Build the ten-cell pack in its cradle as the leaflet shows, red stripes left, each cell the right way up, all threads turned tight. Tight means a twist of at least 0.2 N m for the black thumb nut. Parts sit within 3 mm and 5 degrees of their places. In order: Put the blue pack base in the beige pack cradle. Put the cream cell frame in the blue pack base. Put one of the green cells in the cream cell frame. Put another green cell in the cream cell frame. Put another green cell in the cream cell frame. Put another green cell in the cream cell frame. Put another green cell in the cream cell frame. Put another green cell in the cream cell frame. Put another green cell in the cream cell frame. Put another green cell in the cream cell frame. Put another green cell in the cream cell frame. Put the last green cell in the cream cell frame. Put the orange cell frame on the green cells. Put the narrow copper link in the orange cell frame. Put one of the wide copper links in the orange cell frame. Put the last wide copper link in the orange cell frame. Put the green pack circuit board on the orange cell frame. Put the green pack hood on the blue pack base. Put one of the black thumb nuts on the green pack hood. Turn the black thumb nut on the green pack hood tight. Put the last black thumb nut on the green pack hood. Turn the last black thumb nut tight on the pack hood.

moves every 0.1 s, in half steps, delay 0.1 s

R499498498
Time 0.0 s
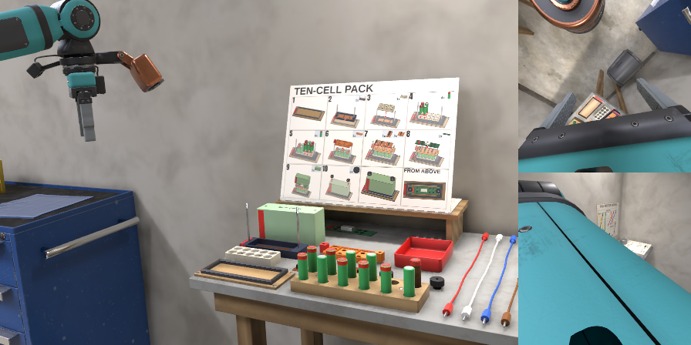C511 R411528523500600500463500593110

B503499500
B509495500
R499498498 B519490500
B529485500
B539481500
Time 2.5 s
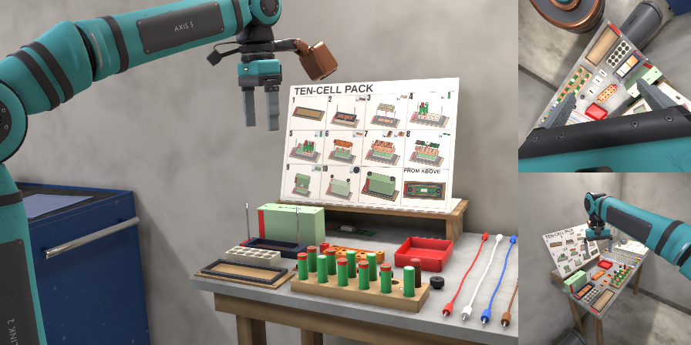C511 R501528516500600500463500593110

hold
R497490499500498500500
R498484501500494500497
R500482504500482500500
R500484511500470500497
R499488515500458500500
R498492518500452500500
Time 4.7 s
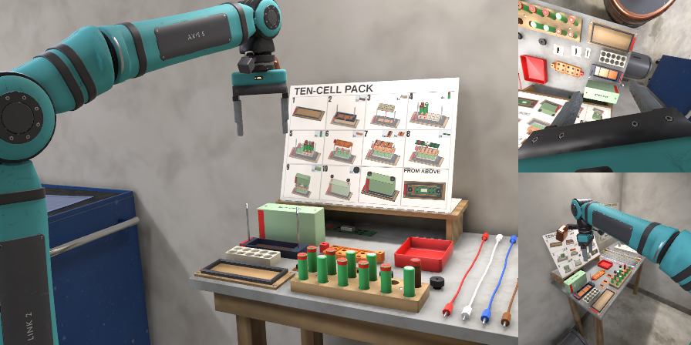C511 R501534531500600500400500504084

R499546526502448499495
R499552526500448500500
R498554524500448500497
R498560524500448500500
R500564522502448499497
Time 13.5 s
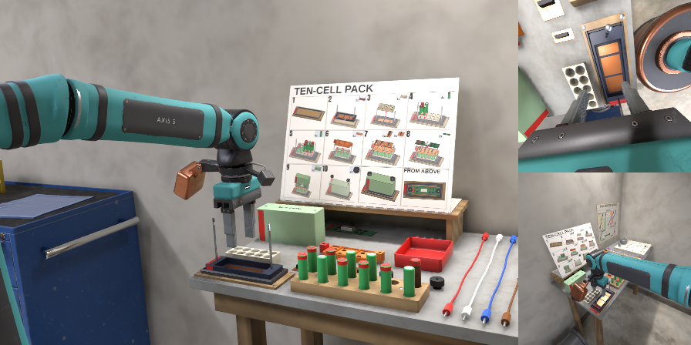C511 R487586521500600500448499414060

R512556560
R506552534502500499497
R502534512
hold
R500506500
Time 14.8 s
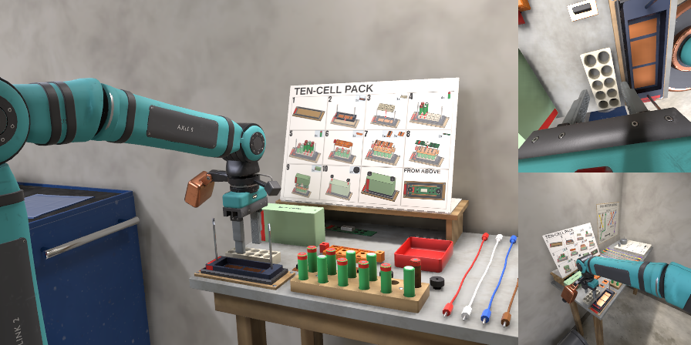C511 R489596531500600500448500414057

R499512498
R499514498
R499516498
hold
hold
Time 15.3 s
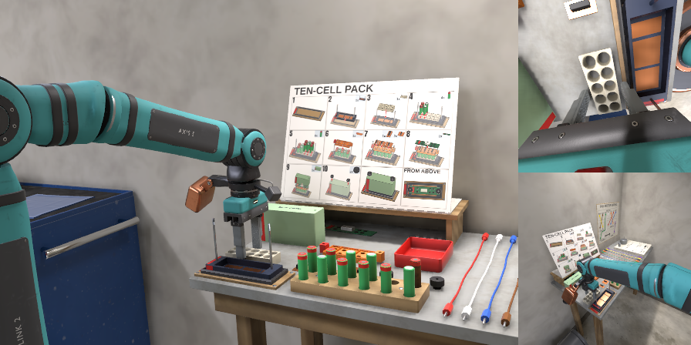C511 R489599531500600500448500414057

hold
R497498497500500500485
hold
hold
R499498498
R499498498500500500492
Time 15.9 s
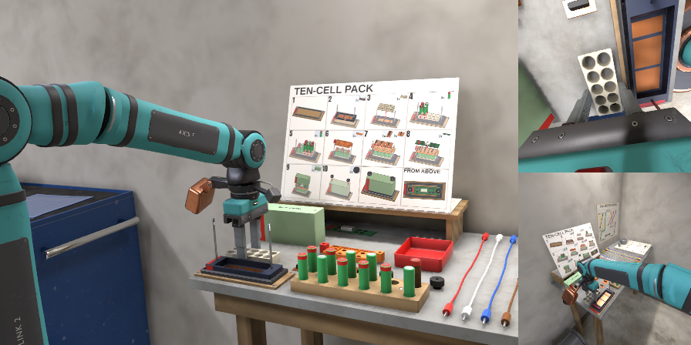C511 R489599531500600500448500414047

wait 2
R499484498
R499466498
R499434496
R496406491
R495380481499500503500
R492366467496500506500
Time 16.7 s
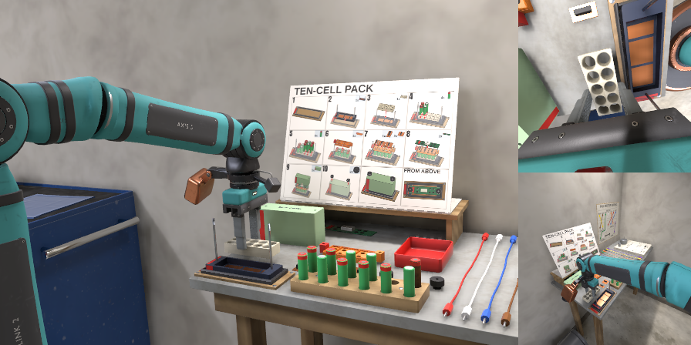C511 R489589530500600500448500414047

R486364445495500508500
R481374426493500509500
R477406410492500512500
R476444409490500512500
R481492428491500510500
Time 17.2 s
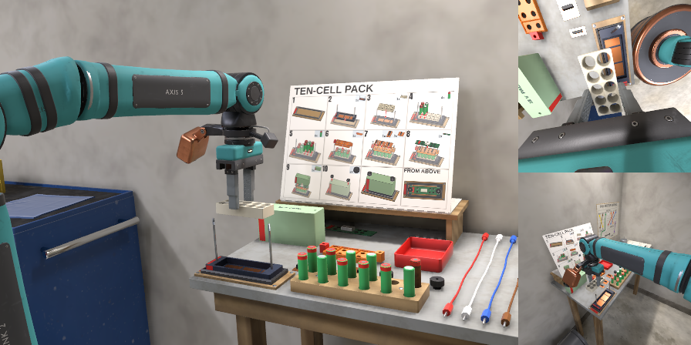C511 R486566519494600496449494414047

R489532455
R494574479495500504500
R496604491
R499614496
R499606496
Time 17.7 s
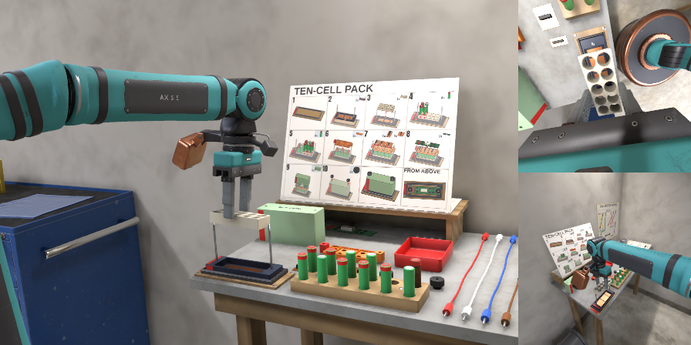C511 R485574511490599492449488415047

R497580499502500499500
R497552499
R497528499
hold
hold
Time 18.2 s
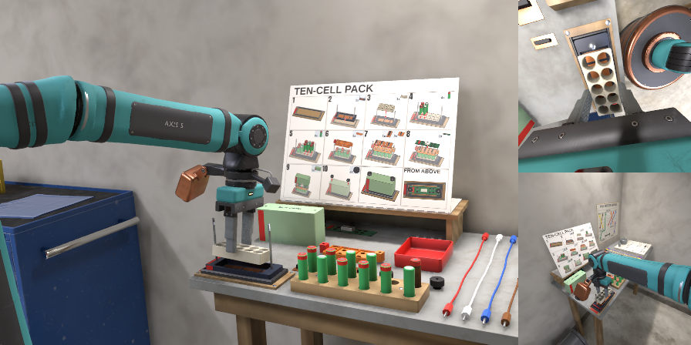C511 R485590511490599493449488415047

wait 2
R499500498
R499504498
R500508500
R500510500
R502508499
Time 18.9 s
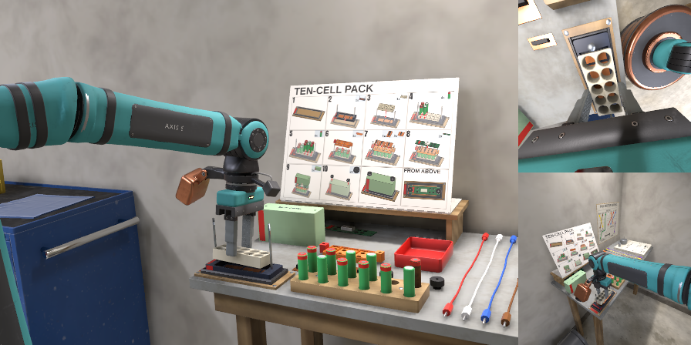C511 R485591511490599493449489415047

hold
R504502499
R506500500
hold
R502502499501500497500
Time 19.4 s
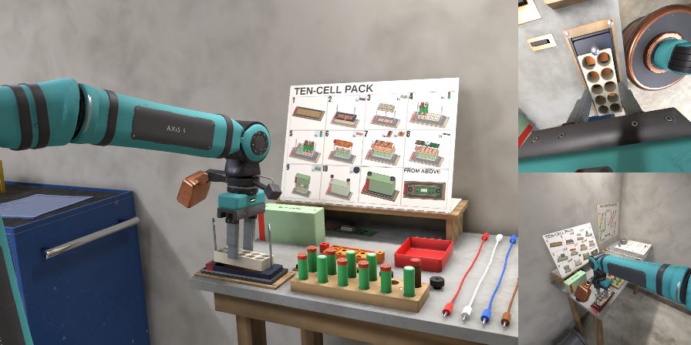C511 R486593511490599493449488415047

R499506498505500492500
R499512496508500486500
R496516495511500485500
R494516496511500485500
R494514496508500488500
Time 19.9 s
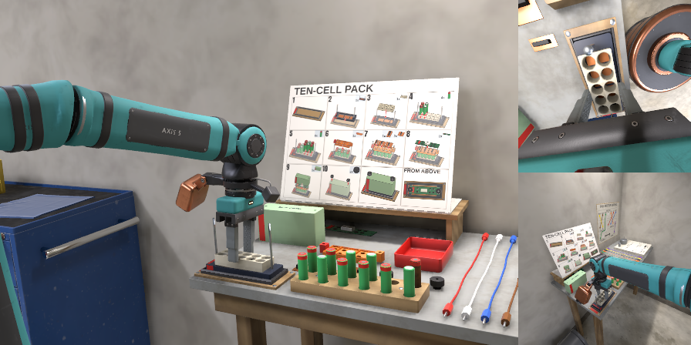C511 R485594512494600496449494414047

R495512498
hold
hold
R497500499
hold
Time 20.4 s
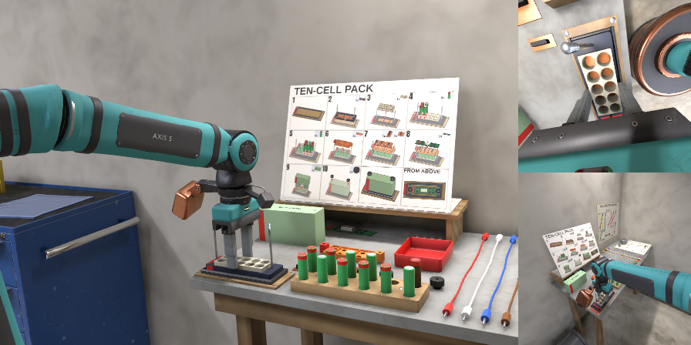C511 R485597511500600500448500414047

hold
R497500499500500500510
R497500499500500500508
hold
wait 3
R499482498
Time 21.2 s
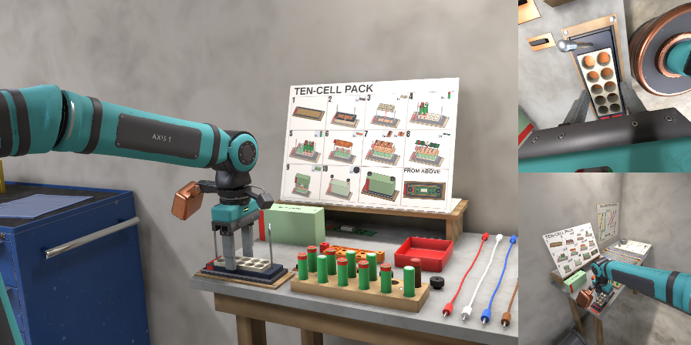C511 R485597511500600500448500414055

R499468498
R503448497
R512438491500500500494
R539438473
R568446453500500500494
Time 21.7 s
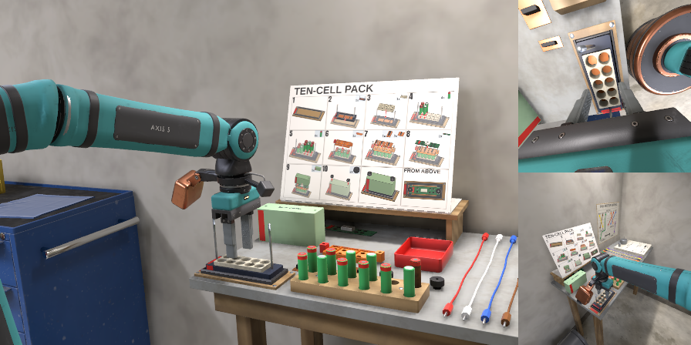C511 R487588510500600500448500414049

R594458432
R610466422500500500493
R616474416
R612480417499500498494
R592486427
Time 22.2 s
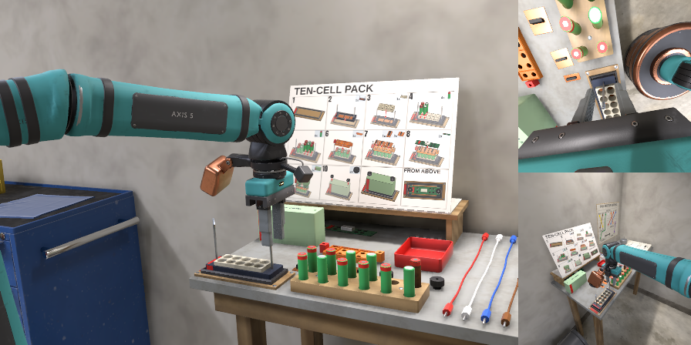C511 R507582496499600501449500414030

R565492441499500498496
R536502459
R514512474
R503514486
hold
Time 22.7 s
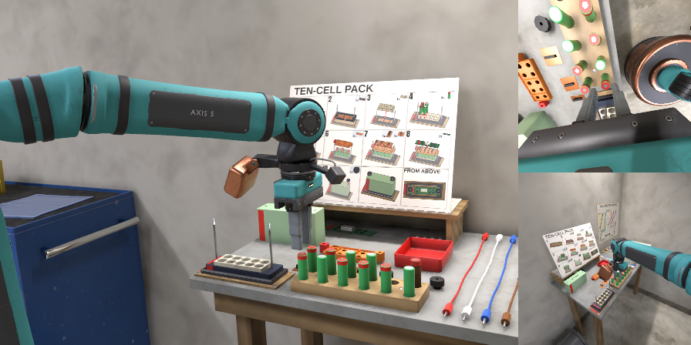C511 R515582489499600501449500414026

hold
hold
R497498499
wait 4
R498498501
hold
hold
R497502499
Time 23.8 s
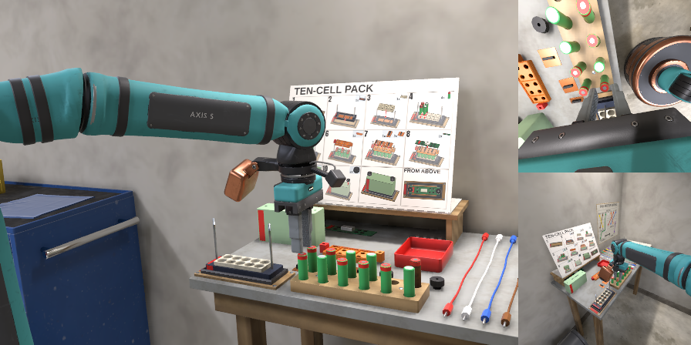C511 R515583488500600500449500414026

R497508499
R497516499
R498524501
R498528501
R500526500
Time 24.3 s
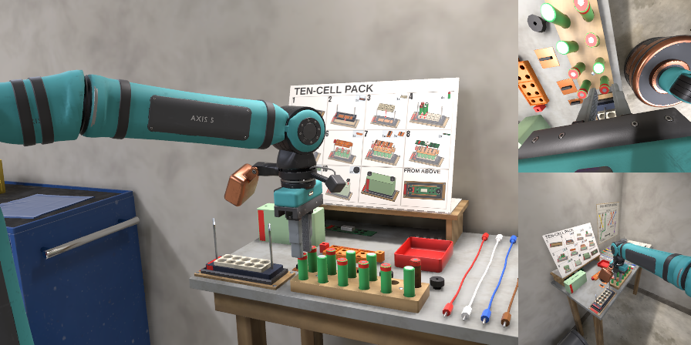C511 R515587488499600500448500414026

R499518498
hold
hold
hold
R497498499500500500486
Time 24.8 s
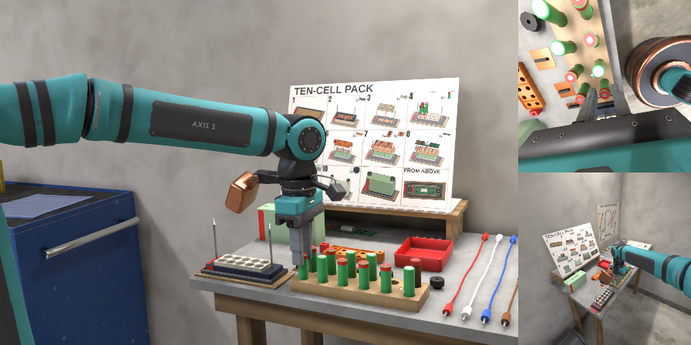C511 R515589488500600500449500414026

hold
hold
hold
R498498501500500500493
R498498501500500500504
hold
hold
R499498498
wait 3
R497492499
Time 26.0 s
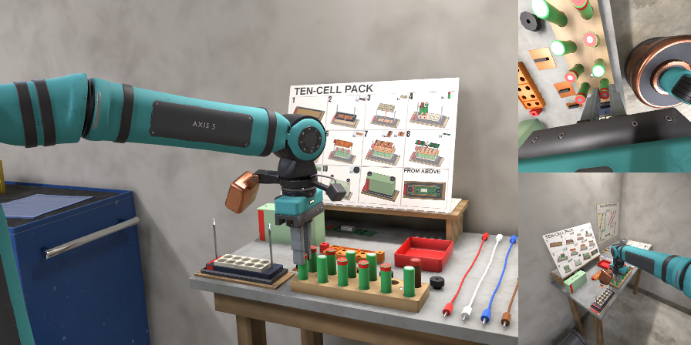C511 R515589488499600500449500414017

R497482499
R497458499
R497434499
R499402498
R498376501
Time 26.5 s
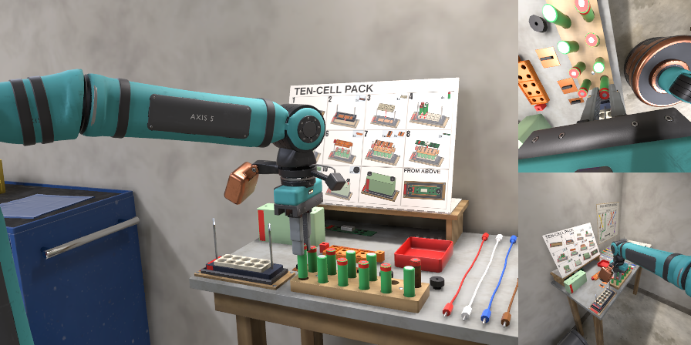C511 R515581488499600500449500414017

R493368505
R483374513
R457394533
R428418557
R403448577
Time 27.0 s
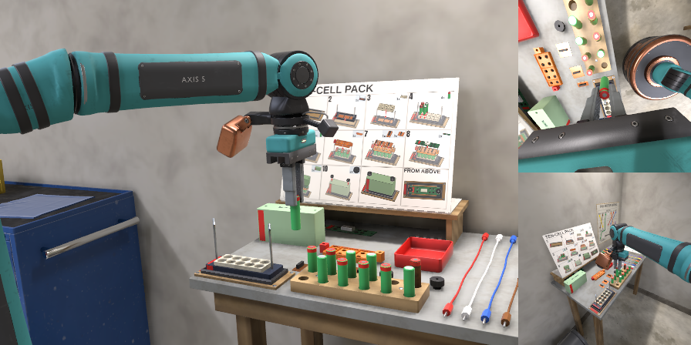C511 R511558493500600500448500414017

R388476589
R383506593
R385532592
R393562585
R403584577
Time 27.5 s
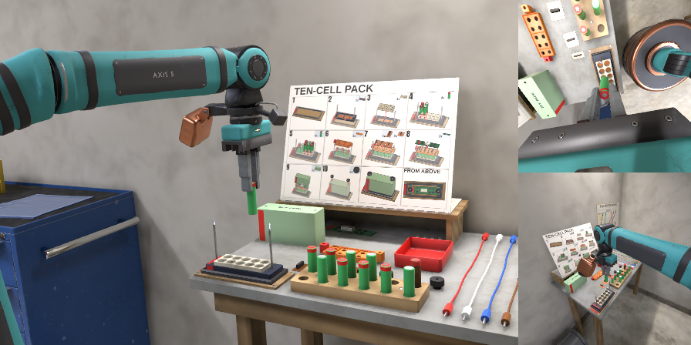C511 R491558508500600499448499414017

R424602559
R443608543
R466594523
R481572512
R491542504
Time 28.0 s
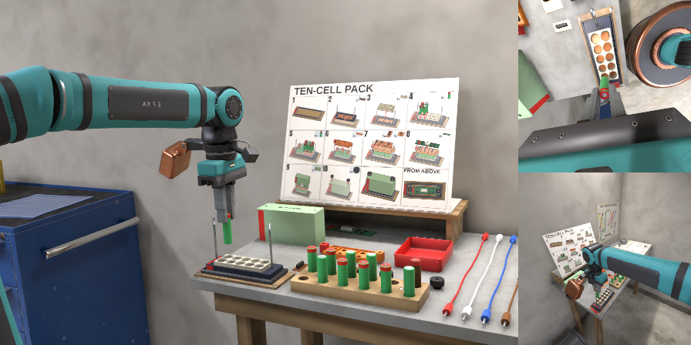C511 R478578518500600500448500414017

hold
hold
hold
hold
R499502498
R499506498
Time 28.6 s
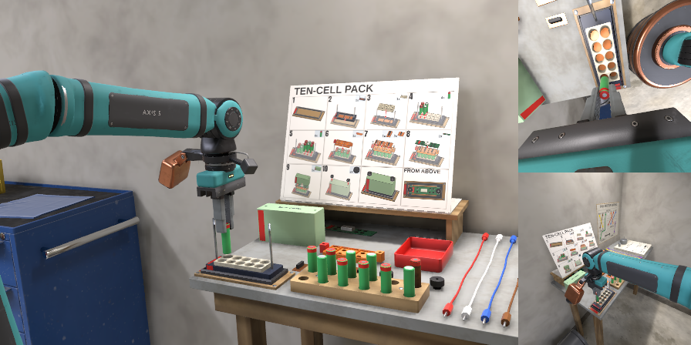C511 R478581519499600500449500414017

R500512500
R500518500
R499524498
R497530499
R497530499
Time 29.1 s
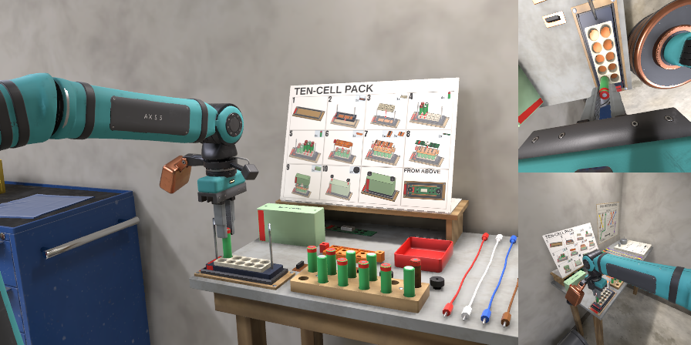C511 R478584519499600500449500414017

R497524499
R499514498
hold
hold
hold
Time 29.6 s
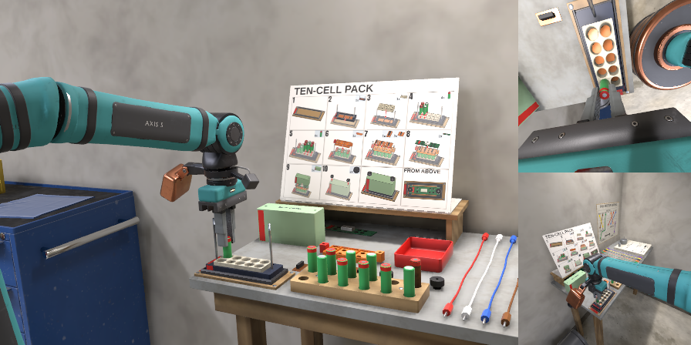C511 R478588519499600500449500414017

hold
hold
R497500499499500498510
R497500499499500498506
hold
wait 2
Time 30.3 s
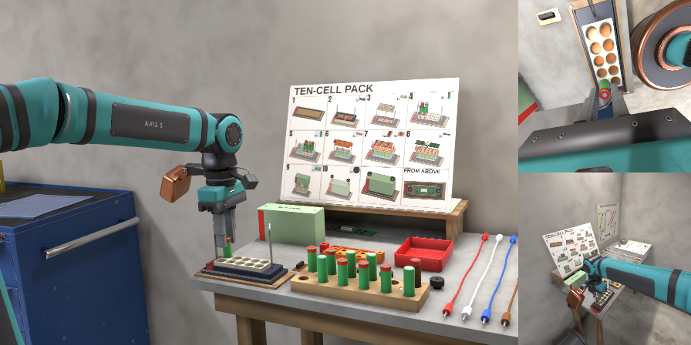C511 R478589519500600500449500414023

hold
R499484498
R499466498
R501440497
R505420496500504500500
R522414485500514500500
R542418476500528500500
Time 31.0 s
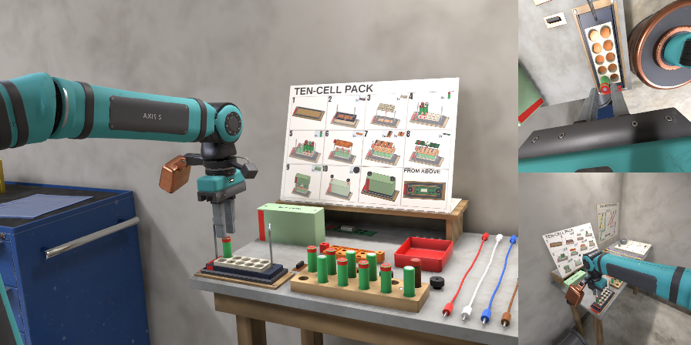C511 R479580518500600500448500415023

R565434463500538500500
R581450454500546500503
R595468445500550500500
R605480439500552500500
R611494437499552498500
